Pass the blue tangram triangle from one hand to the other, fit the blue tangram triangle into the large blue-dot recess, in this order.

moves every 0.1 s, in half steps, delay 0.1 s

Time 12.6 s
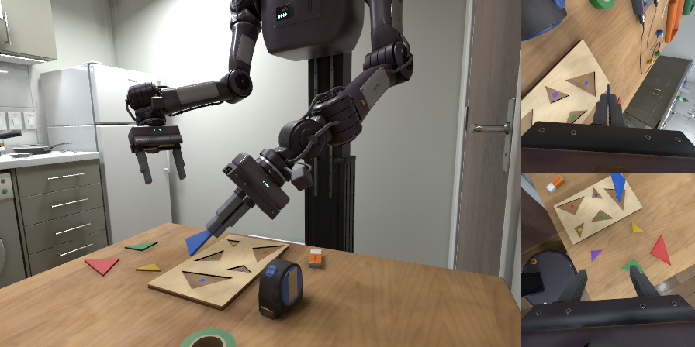C509 R444530424528589465421501438070e481468506 L478545370431568475438427471003e574468439

L502512498499488494500
L502504500
hold
hold
hold
hold
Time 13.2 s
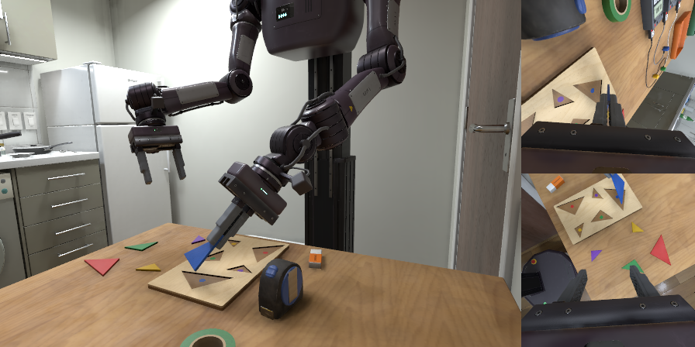C509 R444530424528589465421501438070e481468506 L478547369436571470438429467003e573468440

R502498502
R504496503
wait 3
L499504504
L499510504502500500500
L497512504
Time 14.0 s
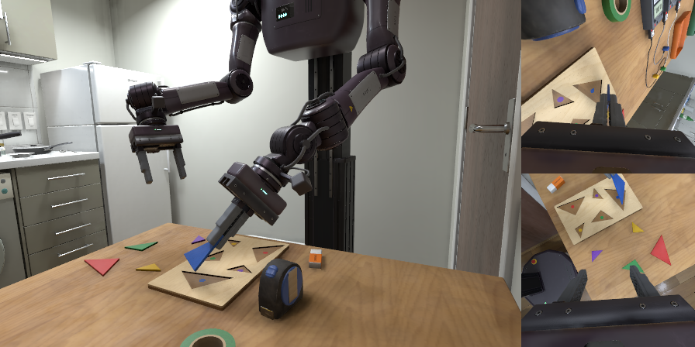C509 R445530424528589465421501438070e481468506 L478548369436571470438429467003e572468439

L497516504
L497518504
L500518502
L500514502
L502508502500500500511
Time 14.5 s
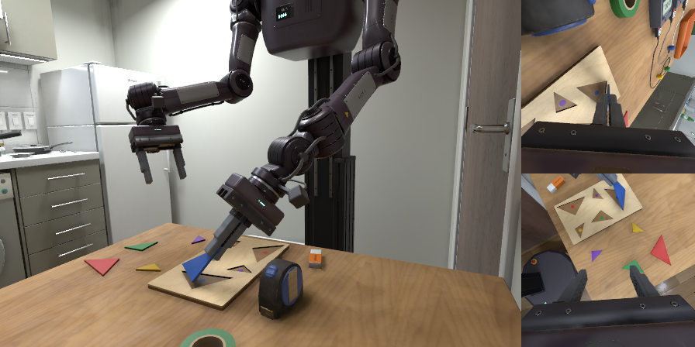C509 R445530424528589465421501438070e481468506 L477554369436571470438430466003e568466438

L502502502
hold
hold
hold
hold
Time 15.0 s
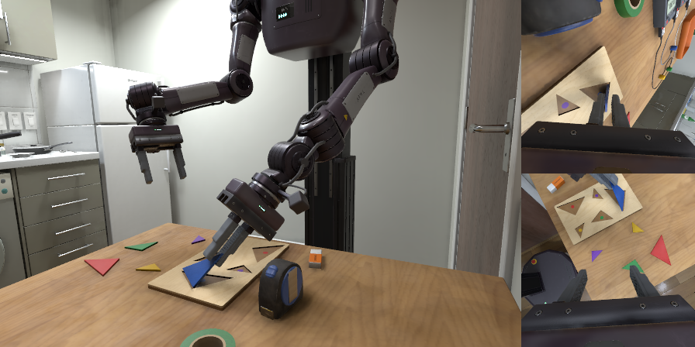C509 R445530424528589465421501438070e481468506 L477555369436571470438429466014e567466437

hold
L507498505
L515502509
L520510512
L520512512
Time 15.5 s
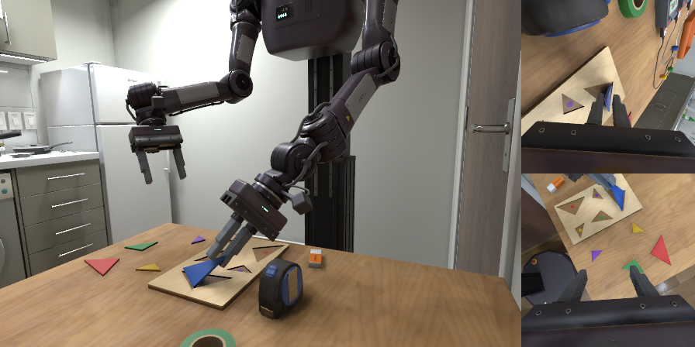C509 R445530424528589465421501438070e481468506 L479556371436571470438430466014e569467439

L518514512
L513512509
L515508509
L517502509
L517500509
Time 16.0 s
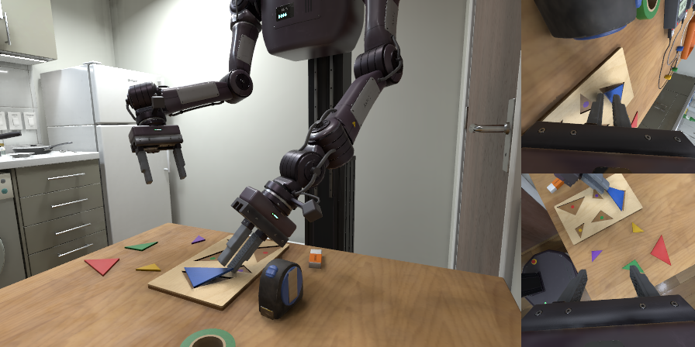C509 R445530424528589465421501438070e481468506 L484559373436571470438430466014e572468440

R502498502 L509498508
L481498513
L451498519498500500500
L437498522496500499500
L441496519496500497500
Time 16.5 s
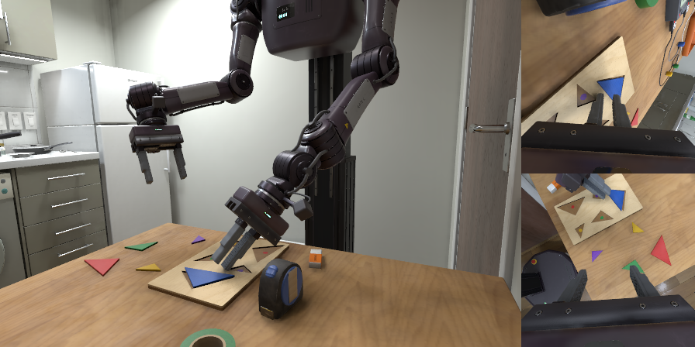C509 R445530424528589465421501438070e481468506 L476559376436571469438429467014e566468441

L466496510
L490498498
L500498492
L500496492
L499496494
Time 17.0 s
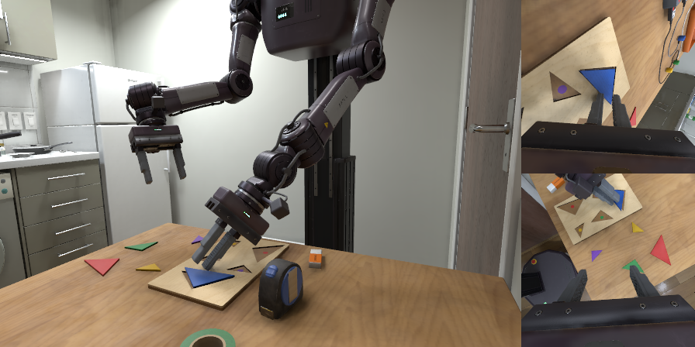C509 R445530424528589465421501438070e481468506 L471559376437571469437430468014e560465439

L499498496
L499500496
L499500496
L501498496
L502502498
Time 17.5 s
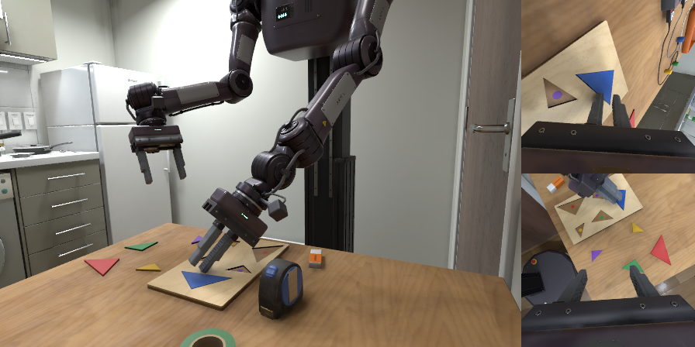C509 R445530424528589465421501438070e481468506 L470560374437571469437430468014e558463437

hold
hold
hold
hold
L502482500
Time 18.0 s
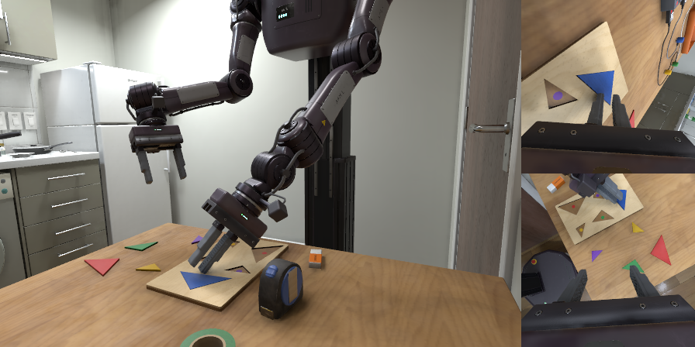C509 R445530424528589465421501438070e481468506 L470560374437571469437429468013e557462436

L500460498
L494440491e535516509
L489430484500498502540e521506498
L483430474500500502540
L478438469500500500540
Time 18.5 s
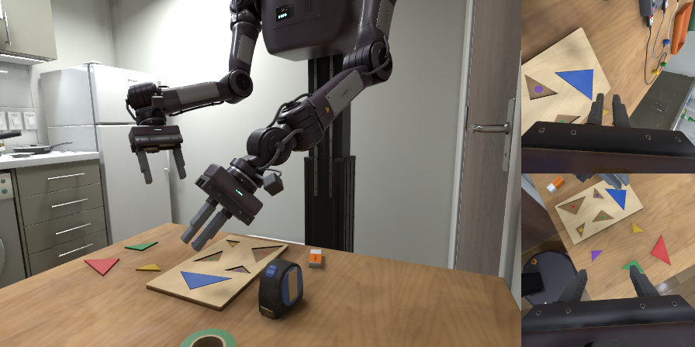C509 R445530424528589465421501438070e481468506 L467545370437571469437429467014e565466438

L479454471498500500540
L483468480500500500540
L493484493500500500533
L500492500
hold
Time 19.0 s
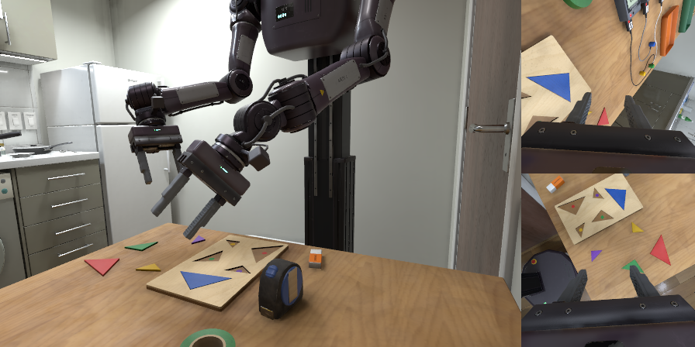C509 R444530424528589465421501438070e481468506 L463538365437571468437429468054e562464436

hold
hold
hold
hold
hold
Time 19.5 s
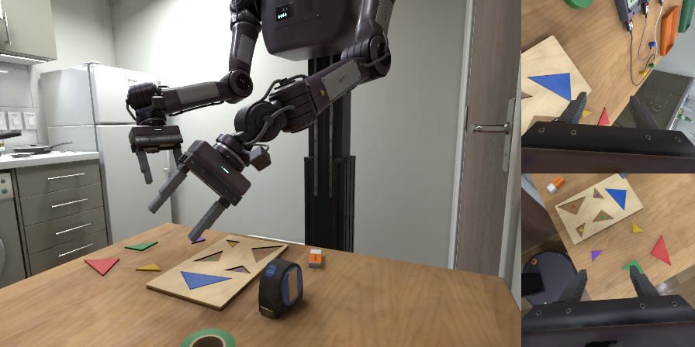C509 R445530424528589465421501438070e481468506 L463538365437571468437429468070e562464436

hold
hold
hold
hold
hold
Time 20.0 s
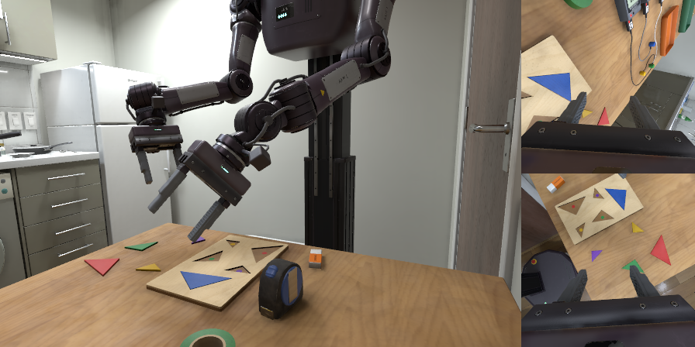C509 R445530424528589465421501438070e481468506 L463538365437571468437429468070e562464436

done
